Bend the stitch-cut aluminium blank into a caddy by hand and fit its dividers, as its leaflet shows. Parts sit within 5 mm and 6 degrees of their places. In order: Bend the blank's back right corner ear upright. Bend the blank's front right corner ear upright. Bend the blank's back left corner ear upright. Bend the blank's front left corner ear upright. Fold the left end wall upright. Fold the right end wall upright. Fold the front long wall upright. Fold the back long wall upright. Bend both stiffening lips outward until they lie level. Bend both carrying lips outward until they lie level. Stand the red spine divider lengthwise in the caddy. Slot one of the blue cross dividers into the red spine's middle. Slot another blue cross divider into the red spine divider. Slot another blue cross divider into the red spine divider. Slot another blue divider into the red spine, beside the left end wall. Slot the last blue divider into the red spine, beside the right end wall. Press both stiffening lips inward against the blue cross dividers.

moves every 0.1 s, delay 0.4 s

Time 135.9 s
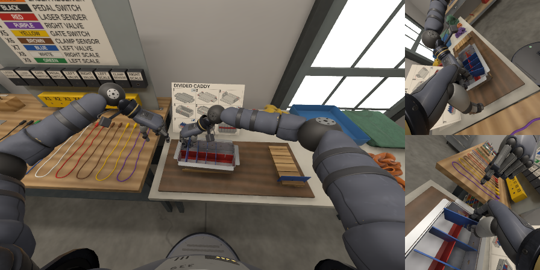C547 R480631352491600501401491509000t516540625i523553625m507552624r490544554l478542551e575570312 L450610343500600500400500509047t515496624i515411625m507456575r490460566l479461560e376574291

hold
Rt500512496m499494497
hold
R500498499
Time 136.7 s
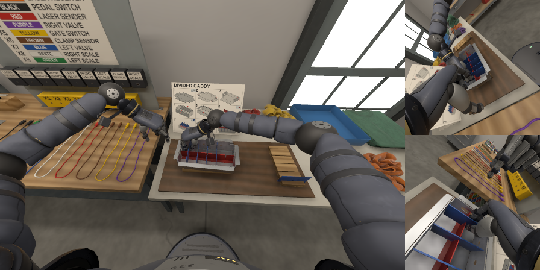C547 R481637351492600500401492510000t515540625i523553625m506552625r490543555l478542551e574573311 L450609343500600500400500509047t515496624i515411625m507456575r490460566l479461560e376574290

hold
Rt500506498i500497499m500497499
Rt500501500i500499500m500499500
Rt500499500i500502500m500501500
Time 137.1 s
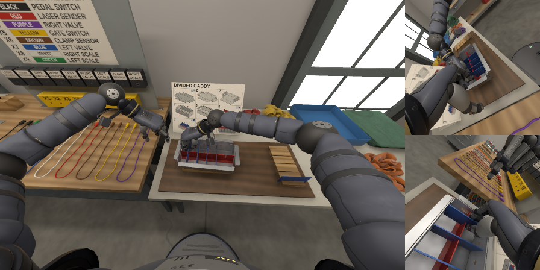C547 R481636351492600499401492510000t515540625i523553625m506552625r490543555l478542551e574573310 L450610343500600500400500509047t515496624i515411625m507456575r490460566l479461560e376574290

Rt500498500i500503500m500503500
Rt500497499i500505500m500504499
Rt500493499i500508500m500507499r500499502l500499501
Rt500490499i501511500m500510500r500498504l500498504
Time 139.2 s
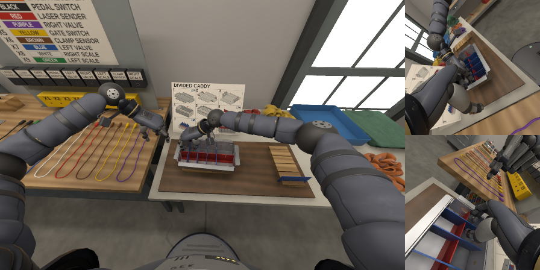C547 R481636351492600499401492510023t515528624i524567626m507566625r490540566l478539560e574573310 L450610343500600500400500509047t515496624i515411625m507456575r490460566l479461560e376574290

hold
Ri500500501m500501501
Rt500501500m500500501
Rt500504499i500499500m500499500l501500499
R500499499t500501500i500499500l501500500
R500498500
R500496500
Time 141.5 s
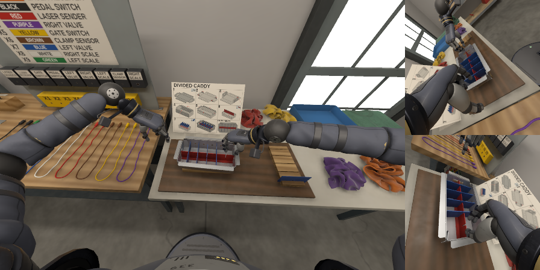C547 R531624337493600504424492565021t515529624i524564626m507565625r490540566l479539560e617557283 L450610343500600500400500509047t515496624i515411625m507456575r490460566l479461560e376574290

R554507485499519499500
R553507486500519500500
R553508486500518500500
R553509486500518499500
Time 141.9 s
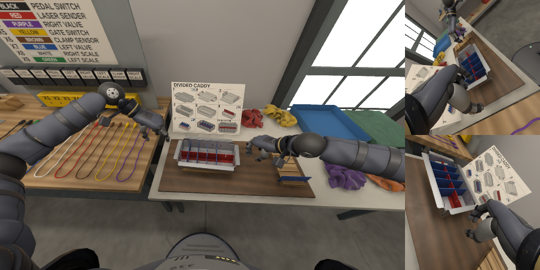C547 R554625330495600506446492584021t515529624i524564626m507565625r490540566l479539560e629557261 L450609343500600500400500509047t515496624i515411625m507456575r490460566l479461560e376574290

R553508487500519499500
R553508486500519499500
R550510487500518499500
R545513488500516500500
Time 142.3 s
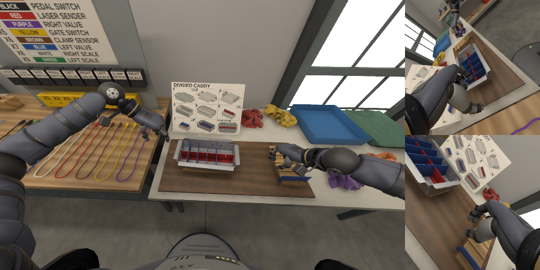C547 R578628323497600507472493596021t515529624i524564626m507565625r490540566l479539560e634558239 L450609343500600500400500509047t515496624i515411625m507456575r490460566l479461560e376574290

R530515492499511500500
R512515497
R502511500
hold
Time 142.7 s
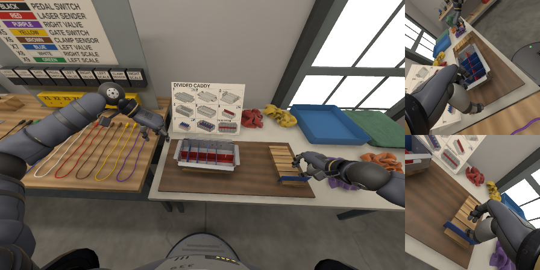C547 R600632317500600507499493600021t515529624i524564626m507565625r490540566l479539560e633556223 L450609343500600500400500509047t515496624i515411625m507456575r490460566l479461560e376574290

hold
hold
hold
R499506499t500505500i500494500m500496500
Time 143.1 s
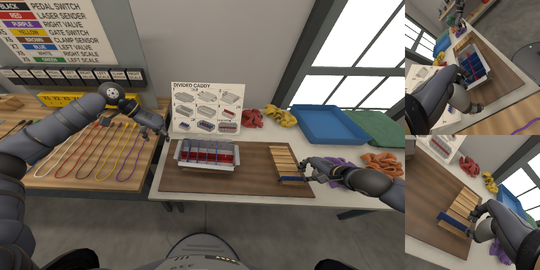C547 R605638315500600506505494600021t515529624i524564626m507565625r490540566l479539560e633556221 L450609343500600500400500509047t515496624i515411625m507456575r490460566l479461560e376574290

R498513498
R499514498t500505500i500494500m500495500
R499511499t500505500i500493499m500495500
R499507500t500504500i500494500m500495500
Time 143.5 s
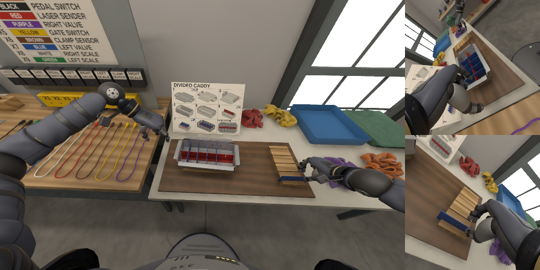C547 R605638316500600507505493600021t515529624i524564626m507565625r490540566l479539560e633556222 L450609343500600500400500509047t515496624i515411625m507456575r490460566l479461560e376574290

Rt500505500i500494500m500495500
Rt500505500i500496500m500495500
Rt500505500m500495500
Rt500500499m500495500
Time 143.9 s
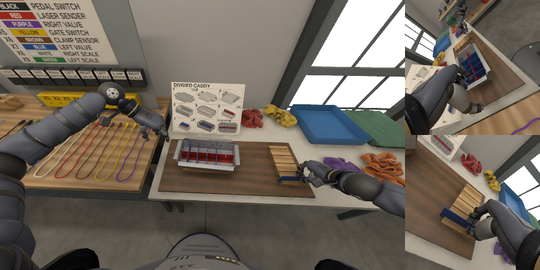C547 R605643315500600506505494600007t515535625i524556625m507559625r490540566l479539560e633557224 L450609343500600500400500509047t515496624i515411625m507456575r490460566l479461560e376574290

Rt500505498i499495498m500499499l500500499
Rt500509497i498493498m499499498r500500497l500500498
R500498500t501514495i498493497m499498497l500500497
R500491500l501500497
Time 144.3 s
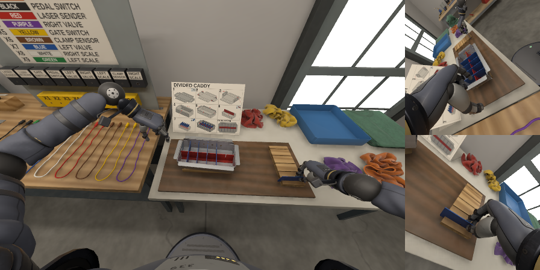C547 R605644315500600506505494600000t515539625i524553626m507553625r490540566l479539560e633557225 L450609343500600500400500509047t515496624i515411625m507456575r490460566l479461560e376574290

R500481500t501512496i498492497m500496499r500500497
R499466500l501501497e498498483
R495457501500498500500r500500497e496498481
R483465505500491500500e499500495
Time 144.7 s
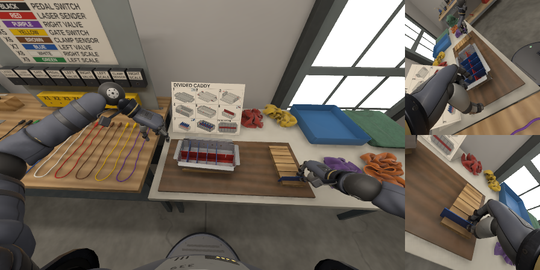C547 R605643315500600506505494600000t515540624i524552626m506553624r491540564l479539557e633557224 L450609343500600500400500509047t515496624i515411625m507456575r490460566l479461560e376574290

R472479510500485500500r499500497l500500498
R467488513500482500500
R467490514500482500500
R467489513500482500500r500501498l500501499
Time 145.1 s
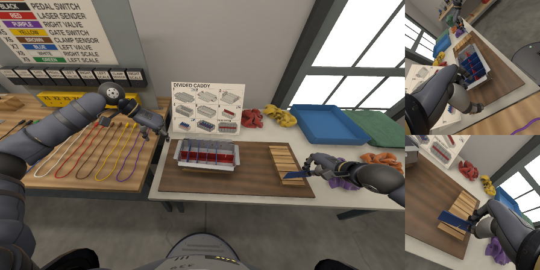C547 R603628316500600507503493600000t515539624i524551626m506553625r491540560l480540554e632556218 L450609343500600500400500509047t515496624i515411625m507456575r490460566l479461560e376574290

R466489512500482501500
R466489512500482501500
R467489512500482500500r500501499l500501499
R467489513500482500500
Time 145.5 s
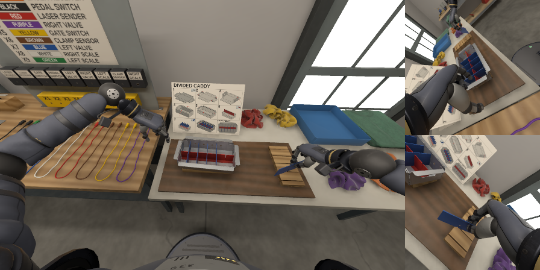C547 R591624320499600507480493598000t515539624i524551626m506553625r490540558l479540553e633556225 L450610343500600500400500509047t515496624i515411625m507456575r490460566l479461560e376574290

R467490513500482500500
R467491512500482500500t502512496m500496497r500502499
R467493512500482501500e493498535
R467495512500482501500e490497537
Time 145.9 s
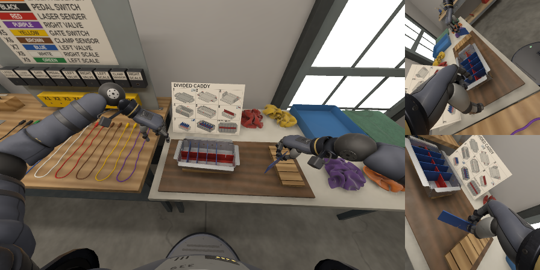C547 R574618327497600506451493587000t515539624i524551626m506553625r490541557l478541551e634557237 L450610343500600500400500509047t515496624i515411625m507456575r490460566l479461560e376574290

R467496513500482500500
R466498512500482500500
R466500512500482501500
R467501512500482500500
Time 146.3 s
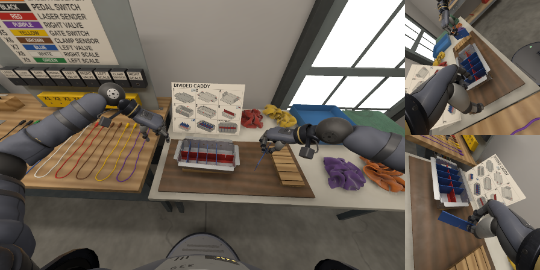C547 R560615333495600505429493571000t515539624i524551626m507553624r490543556l478542551e632557252 L450610343500600500400500509047t515496624i515411625m507456575r490460566l479461560e376574290

R467501513501482500500
R467500512500482501500
R467501512500482501500e475502534
R469503511500484500500e474504531
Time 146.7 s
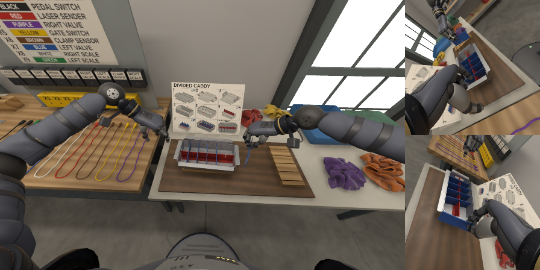C547 R545614338494600503413493549000t515540624i524551626m507553624r490543556l478542551e626557268 L450610343500600500400500509047t515496624i515411625m507456575r490460566l479461560e376574290

R474505510501486500500e476506526
R484509506501491500500e485507515
R494511502
R499506500
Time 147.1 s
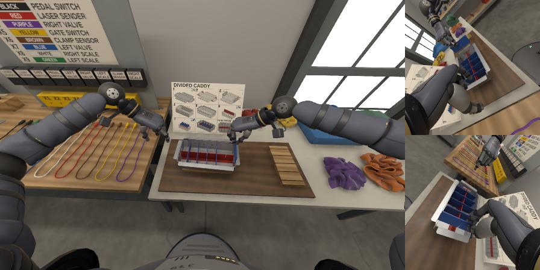C547 R533614343493600501404493526000t515540624i524551626m507553624r490543556l478542551e616559284 L450609343500600500400500509047t515496624i515411625m507456575r490460566l479461560e376574290

hold
hold
R500500500
R500500500499501500500
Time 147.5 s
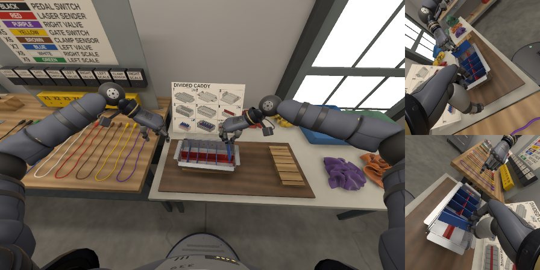C547 R525619346493600501401493513000t515540624i524551626m507553624r490543556l478542551e609562291 L450610343500600500400500509047t515496624i515411625m507456575r490460566l479461560e376574290

R500502501498507500500
R500505502497512500500
R500512501497509500500
R500518500
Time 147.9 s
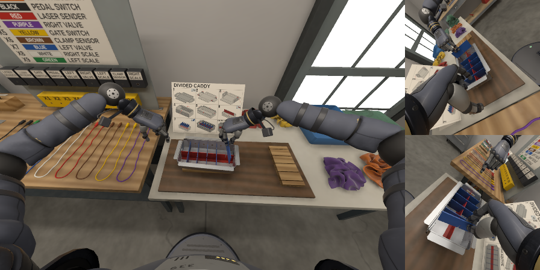C547 R525619346493600501401493513000t515540624i524551626m507553624r490543556l478542551e609562291 L450610343500600500400500509047t515496624i515411625m507456575r490460566l479461560e376574290

R500522500
R500521500
R500516500e498505501
R500512500t503512496m499496499e498503501
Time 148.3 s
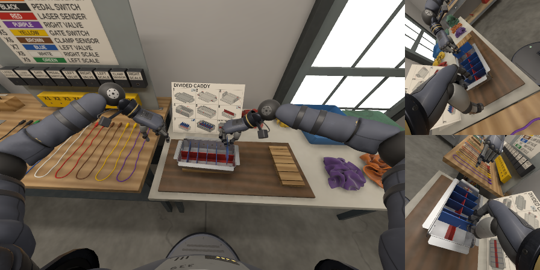C547 R525623347493600498403494525000t515540624i524551626m507553624r490543556l478542551e610563291 L450610343500600500400500509047t515496624i515411625m507456575r490460566l479461560e376574290

R500510500e499504500
R500511500e499505500
R501511500e499505500
R500510500e499504500
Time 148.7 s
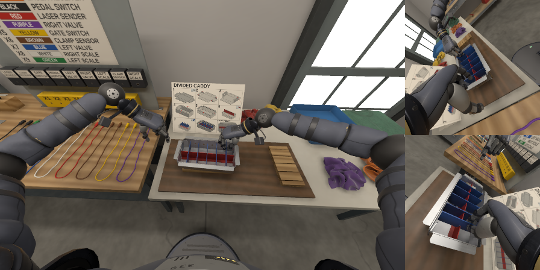C547 R525631347493600498403494525000t515540624i524551626m507553624r490543556l478542551e609567291 L450610343500600500400500509047t515496624i515411625m507456575r490460566l479461560e376574290

R500506499
hold
hold
hold
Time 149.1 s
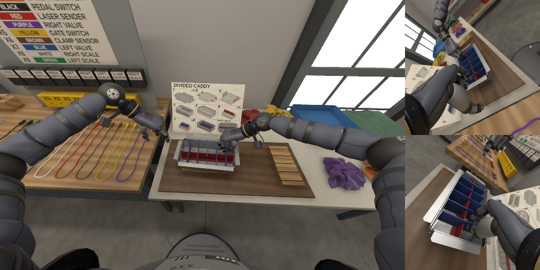C547 R525636347493600498403494525000t515540624i524551626m506554625r490543556l478542551e608569292 L450610343500600500400500509047t515496624i515411625m507456575r490460566l479461560e376574290

R500499500t501506498i499496499m500498499
R500498500t501500500i500499500m500499500
R500497500t500498500i500501500m500502500
R500495500t500497500i500503500m500503500
R500483500t500497500i499501499m500505500
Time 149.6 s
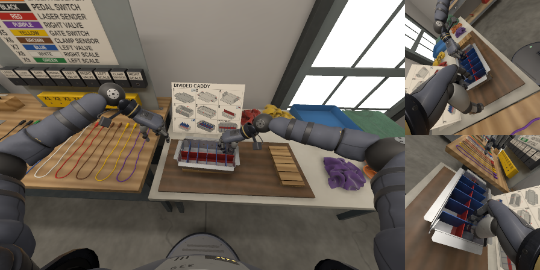C547 R525637347493600498403494525000t515540624i524551626m506554625r490543556l478542551e608569292 L450610343500600500400500509047t515496624i515411625m507456575r490460566l479461560e376574290

R503471499t500493499i501513499m500508500r500499502l500499501
R515465493501498499500t500483499i500523499m500515500r500497503l501497503
R528465486501496498500t500478500i501527499m500520500r500499505l500498505
R539470482500495497500t500483500i499516500m500517500r500499503l500499503e525482474
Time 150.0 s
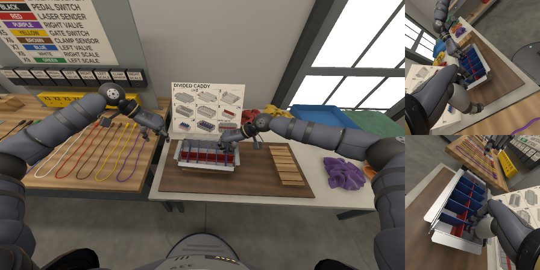C547 R525636347493600498403494525001t515537625i524551626m506554625r490543556l478542551e608569292 L450610343500600500400500509047t515496624i515411625m507456575r490460566l479461560e376574290

R544475479500495497500i500511500r499501505l500500502
R543479480500495497500m500504500r500499505l501500502
R538481482500495497500r500499505
R528486487500496498500i500501500
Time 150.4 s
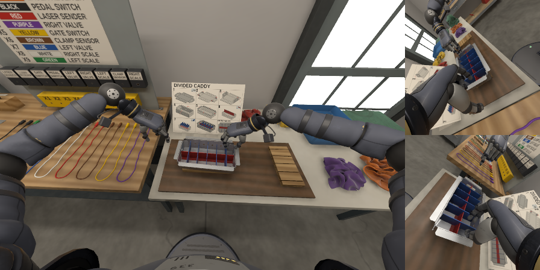C547 R532622344495600499403495522033t515522624i524570625m506570625r490541559l479539554e614563287 L450610343500600500400500509047t515496624i515411625m507456575r490460566l479461560e377574290

R517491492500497499500l500500502
R508497496
Rl500500502
R500500500
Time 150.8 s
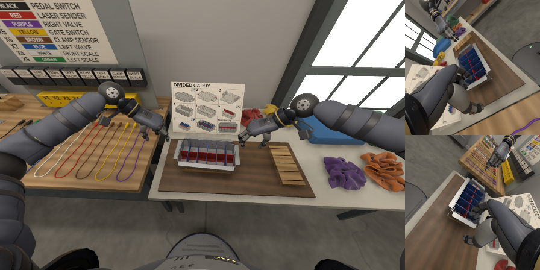C547 R549611335499600500401499515052t515513624i524580625m506580625r490540565l479539557e623557273 L450609343500600500400500509047t515496624i515411625m507456575r490460566l479461560e376574290

hold
hold
Rt500498501i499504501m500496498
Rt500490501i497512501m499482489
